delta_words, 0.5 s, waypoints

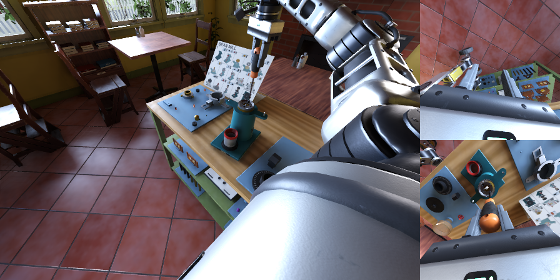R 167 205 572, 0 100 0, -38 0 93, 33. L -392 337 -3, 0 100 -1, -21 1 98, 52. Base. Head -42 47. Camera 1341, 0 73 68, 100 0 0

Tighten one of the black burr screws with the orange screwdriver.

R up 1 near 1 ccw 67 close 12 L right 0 B500500500
